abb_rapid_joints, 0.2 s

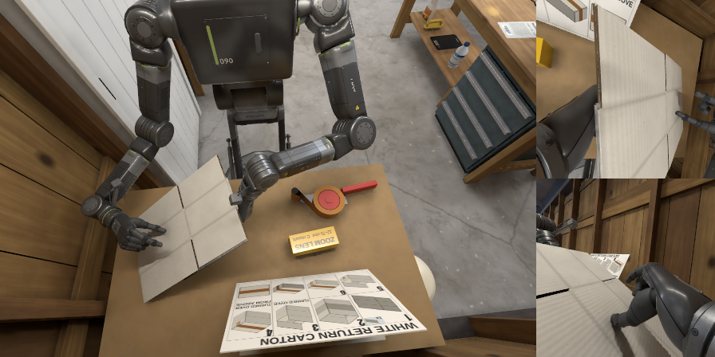R joints 16 17 27 63 99 -87 -65, 469 -285 135, 20 84 -50, 66 26 71, 48, tips 16 4 125, 15 91 125, 6 44 74, -10 40 66, -22 39 59. L joints 43 18 -65 99 46 -66 119, 407 -108 141, -20 -84 -50, -66 -26 71, 49, tips 16 -3 124, 15 -91 125, 6 -44 74, -10 -40 66, -22 -39 60. Torso joints 388. Base. Camera 677 61 874, -46 -2 -89, 5 100 -4
T_ROB_R: MoveAbsJ [16.3,16.7,26.7,63.4,98.5,-87.1,-64.7], vmax, fine, tool0;
T_ROB_R: g_MoveTo 48.0;
T_ROB_R: Set_thumb [15.5,4.3,125.0];
T_ROB_R: Set_index [14.8,91.0,125.3];
T_ROB_R: Set_middle [6.1,43.7,74.0];
T_ROB_R: Set_ring [-9.5,39.8,66.0];
T_ROB_R: Set_little [-21.7,39.3,59.0];
T_ROB_L: MoveAbsJ [43.0,17.9,-65.4,98.8,45.8,-66.1,119.1], vmax, fine, tool0;
T_ROB_L: g_MoveTo 49.2;
T_ROB_L: Set_thumb [15.5,-3.0,124.4];
T_ROB_L: Set_index [15.1,-90.9,125.4];
T_ROB_L: Set_middle [6.0,-43.6,73.9];
T_ROB_L: Set_ring [-9.6,-39.9,66.2];
T_ROB_L: Set_little [-21.6,-38.9,59.6];
Set_torso [388.2];
Set_base [0.0,0.0,0.0];

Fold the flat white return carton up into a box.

T_ROB_R: MoveAbsJ [16.2,16.4,26.7,63.2,98.5,-87.0,-65.0], vmax, fine, tool0;
T_ROB_R: g_MoveTo 53.5;
T_ROB_R: Set_thumb [16.5,-1.7,124.0];
T_ROB_R: Set_index [15.3,90.6,125.3];
T_ROB_R: Set_middle [6.1,43.8,74.0];
T_ROB_R: Set_ring [-9.5,39.7,66.0];
T_ROB_R: Set_little [-21.6,39.3,59.1];
T_ROB_L: MoveAbsJ [43.3,17.7,-65.5,98.7,45.8,-66.6,119.2], vmax, fine, tool0;
T_ROB_L: g_MoveTo 49.4;
T_ROB_L: Set_thumb [16.1,-2.4,124.0];
T_ROB_L: Set_index [15.0,-90.3,125.0];
T_ROB_L: Set_middle [6.0,-43.6,74.0];
T_ROB_L: Set_ring [-9.6,-40.7,65.5];
T_ROB_L: Set_little [-21.4,-38.9,59.7];
Set_base [-0.1,0.0,0.0];
